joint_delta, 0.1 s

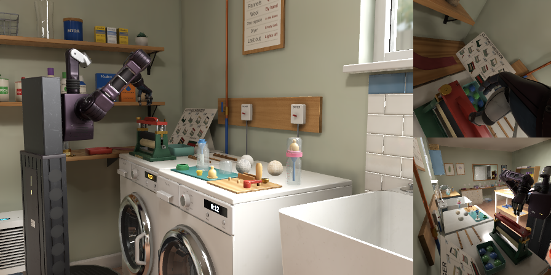R joints 142 24 -114 108 99 -66 76, 467 -4 1149, 1 0 -100, 100 8 1, 46, tips 12 10 104, 20 68 105, 5 69 105, -8 34 55, -18 33 50. Torso joints 618. Base. Camera -815 -1769 1157, 71 70 -9, 71 -71 0

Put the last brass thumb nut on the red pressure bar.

R501503500503500500500501t500500500i500500500m500500500r500500500l500500500 B495480500
